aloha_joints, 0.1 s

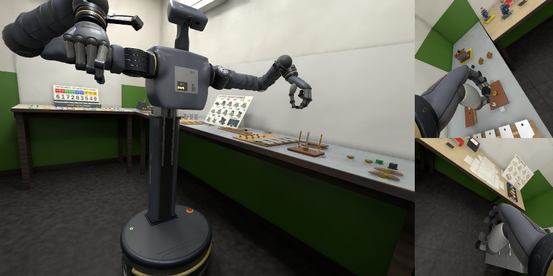R joints 94 89 -78 124 74 -76 44, 457 -395 1037, 0 0 -100, 99 -14 0, 14, tips 18 26 106, 17 67 108, 7 43 74, -10 40 66, -22 39 59. L joints 50 89 -33 124 73 -77 44, 456 393 1036, 0 0 -100, -99 -14 0, 18, tips 15 -30 124, 24 -63 125, 6 -63 125, -10 -43 56, -22 -42 51. Torso joints 653. Base. Camera 939 -447 1025, -79 58 -19, 57 82 8
[0.867, 1.548, -0.583, 2.167, 1.280, -1.340, 0.763, 0.18, 0.015, -0.030, 0.124, 0.024, -0.063, 0.125, 0.006, -0.063, 0.125, -0.010, -0.043, 0.056, -0.022, -0.042, 0.051, 1.638, 1.559, -1.360, 2.161, 1.288, -1.323, 0.760, 0.15, 0.018, 0.026, 0.106, 0.017, 0.067, 0.108, 0.007, 0.043, 0.074, -0.010, 0.040, 0.066, -0.022, 0.039, 0.059, 0.653, 0.000, 0.000, 0.000]

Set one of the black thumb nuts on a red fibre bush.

[0.866, 1.556, -0.583, 2.171, 1.283, -1.335, 0.765, 0.03, 0.015, -0.042, 0.121, 0.023, -0.057, 0.123, 0.005, -0.058, 0.122, -0.010, -0.043, 0.056, -0.021, -0.042, 0.051, 1.640, 1.563, -1.359, 2.165, 1.288, -1.323, 0.761, 0.14, 0.018, 0.026, 0.106, 0.018, 0.066, 0.108, 0.007, 0.043, 0.075, -0.010, 0.040, 0.066, -0.021, 0.039, 0.059, 0.653, -0.045, 0.000, 0.014]
